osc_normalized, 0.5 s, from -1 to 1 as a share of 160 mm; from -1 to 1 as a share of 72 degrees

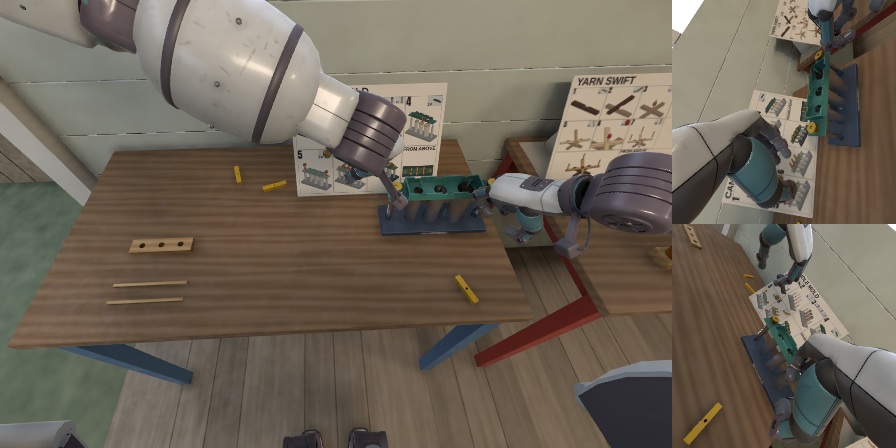R 444 -361 186, 11 -16 -98, 86 50 1, 18, tips 24 30 133, 25 84 135, 8 54 93. L 556 -80 242, 33 33 -88, -70 71 0, 36, tips 22 -30 153, 34 -86 154, 9 -86 154. Base. Head -3 55. Camera 104 -4 694, 57 -3 -82, -5 -100 0

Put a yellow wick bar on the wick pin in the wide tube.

[-0.108, 0.049, -0.236, -0.029, -0.031, 0.286, 0.74, 0.000, 0.003, 0.000, 0.002, 0.003, -0.001, -0.003, 0.000, -0.002, 0.000, 0.000, 0.000, 0.000, 0.000, 0.000, 0.39, 0.000, 0.000, 0.000, 0.000, 0.000, 0.000, 0.000, 0.000, 0.000, 0.000, 0.000, 0.000, 0.000, 0.000]
